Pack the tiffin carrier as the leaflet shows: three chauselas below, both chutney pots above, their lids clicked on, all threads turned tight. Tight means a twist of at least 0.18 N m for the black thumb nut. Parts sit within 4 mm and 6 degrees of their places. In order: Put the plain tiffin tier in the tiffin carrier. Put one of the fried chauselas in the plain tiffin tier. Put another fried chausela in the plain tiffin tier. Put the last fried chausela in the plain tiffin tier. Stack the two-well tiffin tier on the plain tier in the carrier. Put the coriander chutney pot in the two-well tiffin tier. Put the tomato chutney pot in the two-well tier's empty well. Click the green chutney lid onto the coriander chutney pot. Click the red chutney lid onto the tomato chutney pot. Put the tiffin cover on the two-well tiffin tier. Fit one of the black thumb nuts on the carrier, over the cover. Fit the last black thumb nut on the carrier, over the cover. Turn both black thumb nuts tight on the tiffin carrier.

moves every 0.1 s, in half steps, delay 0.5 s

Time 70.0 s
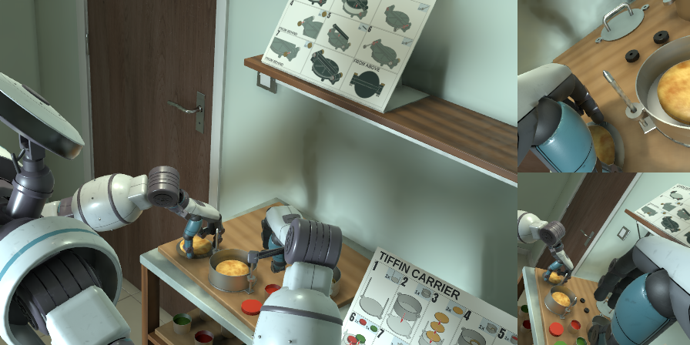C528 R525711569494591542488458590033t522531653i534584654m509585654e514755450 L482793694502600501423502436042t521485653i522399655m508446593e354781688

L486486517t500505500i500495500
L493476510t500508500i500491500
L492474511t500511500i500490500
L487476515t500511500i500489500
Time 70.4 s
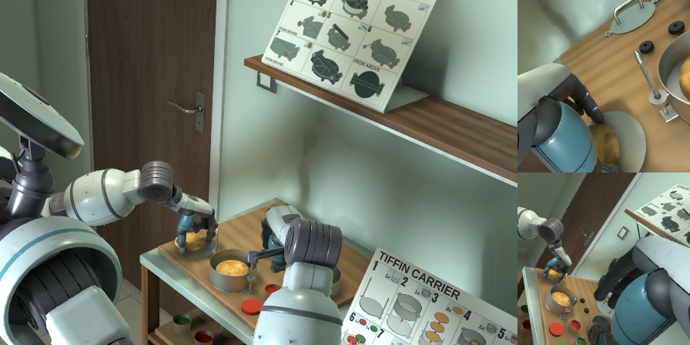C528 R525711569494591542488458590033t522531653i534584654m509585654e514756450 L477793700502600501423502436042t521485653i522399655m508446593e348779690

L484480518i500493500
L484482518
L489490512
hold
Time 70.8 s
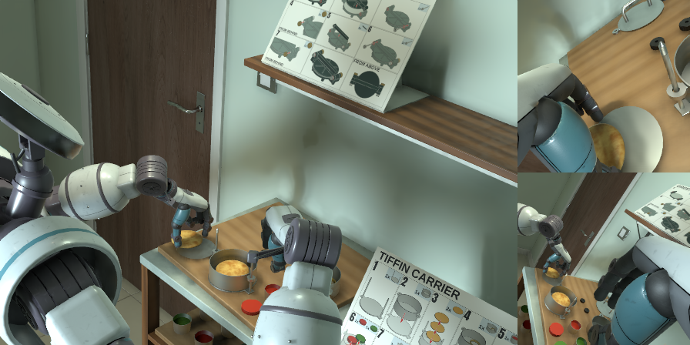C528 R525711569494591542488458590033t522531653i534584654m509585654e514756450 L474790704502600501423502436049t521490654i522394655m508446593e344776692

hold
hold
L500520500502500501500
L500540500
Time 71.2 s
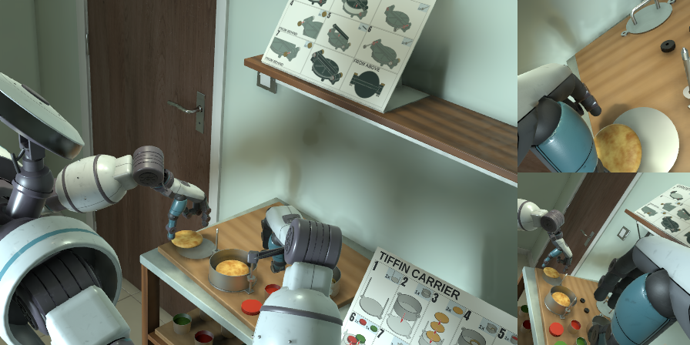C528 R525711569494591542488458590033t522531653i534584654m509585654e514756450 L471785708502600501423502436065t521500653i522384655m508446593e342773693

L500544500
L500536500
L499522502
hold
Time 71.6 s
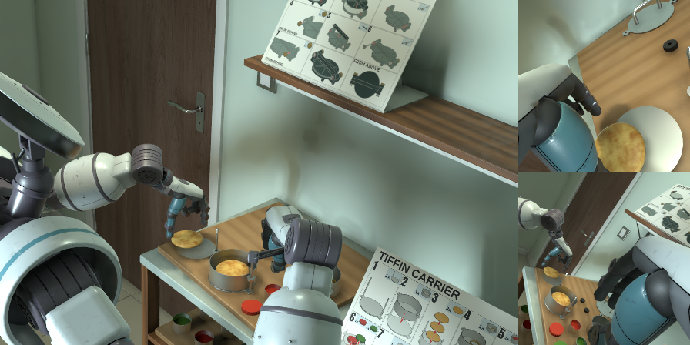C528 R525711569494591542488458590033t522531653i534584654m509585654e514756450 L470785708502600501423502436066t521501653i522383655m508446593e341772694

hold
Lt500499500i500501500
Lt500496500i500504500
Lt500492500i500508500
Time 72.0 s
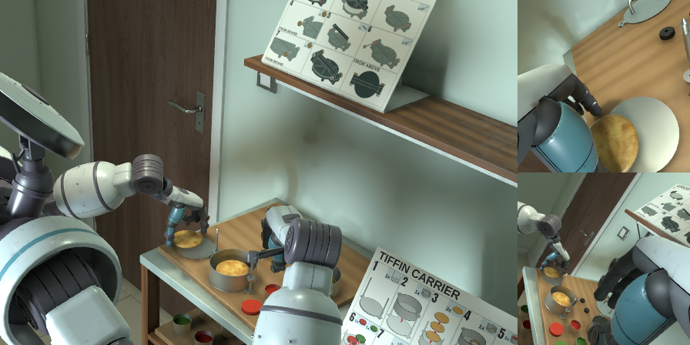C528 R525711569494591542488458590033t522531653i534584654m509585654e514755450 L470794708501600501423502436066t521501653i522383655m508446593e339775691

Lt500490500i500510500
Lt500499500i500501500
Lt500497500i500503500m500500498
Lt500494501i500506501m500501496
Lt500492501i500508501
Lt500490500i501509500m500500496
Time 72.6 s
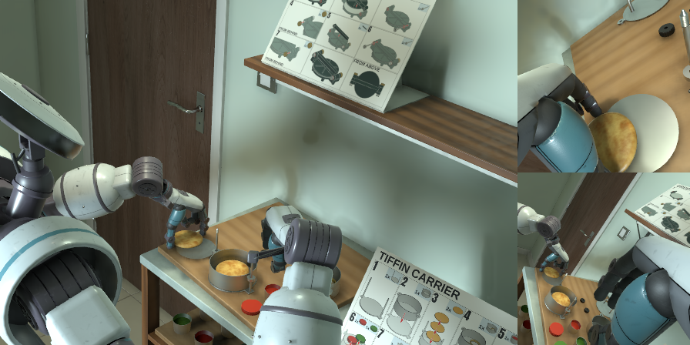C528 R525711569494591542488458590033t522531653i534584654m509585654e514755450 L470794708501600502423502436060t521497654i522388655m508446593e339775691

Li501509500m500500496
Lm500500496
Lm500500496
Lt500491500i500510500m500500496
hold
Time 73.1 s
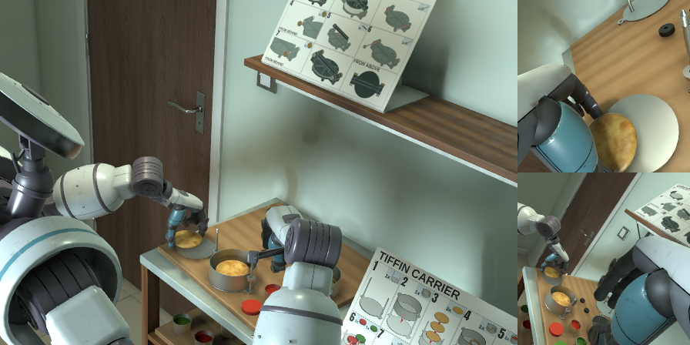C528 R525711569494591542488458590033t522531653i534584654m509585654e514755450 L470794708501600502423502436055t521494654i521390655m508447589e339775691

Lt501491500i501510500m500500496
hold
Lt500490500i501509500m500499498
hold
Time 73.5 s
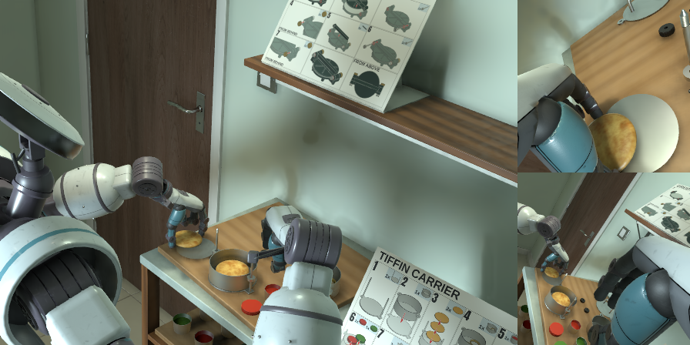C528 R525711569494591542488458590033t522531653i534584654m509585654e514755450 L470794708501600502423502436053t521492653i522392655m509446584e339775691

L500496500t500490500i500510500m500498499
L500492500
L500488500
L500486500
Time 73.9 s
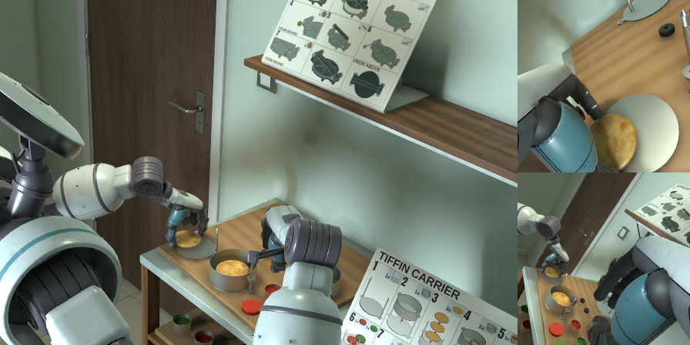C528 R525711569494591542488458590033t522531653i534584654m509585654e514755450 L470794708501600502423502436051t522491653i522394655m509446580e339775691

L500470500
L500450500
L501428498
L502414497499502502500
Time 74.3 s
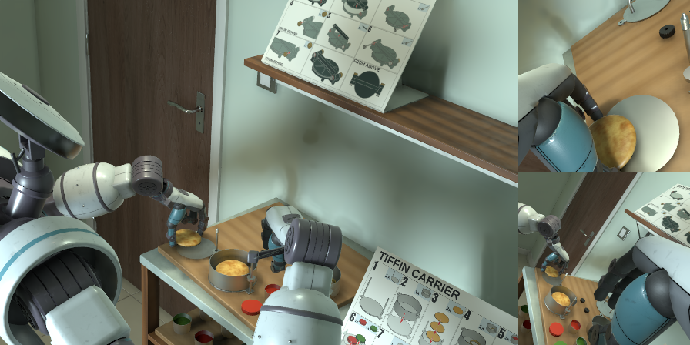C528 R525711569494591542488458590033t522531653i534584654m509585654e514755450 L470793708501600502423502436050t521490653i521395655m509444579e339775691

L509402491t500493500i501506500
L517402480t500494500i501505500
L537424455t500495500e577482520
L557452433
